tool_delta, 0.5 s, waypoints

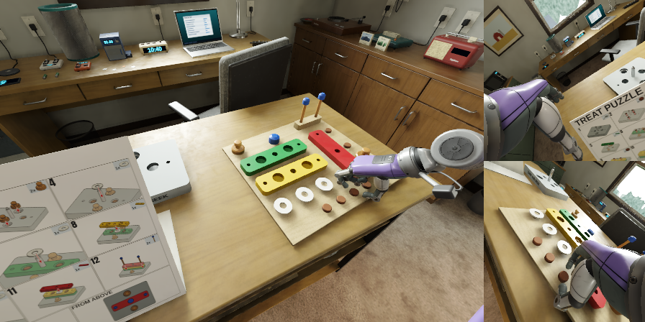R 294 433 311, 0 100 0, -81 0 59, 21, tips 17 22 106, 17 72 108, 6 44 74, -10 41 66. L -513 95 44, 0 100 0, 46 0 -89, 96, tips 15 12 123, 21 -106 124, 4 -106 125, -13 -107 122. Base. Head -27 45. Camera 442, 0 71 70, 100 0 0

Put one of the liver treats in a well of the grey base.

R500500500500500500493t501505500i500494500m500500500r500500500 L500500500 B499500500
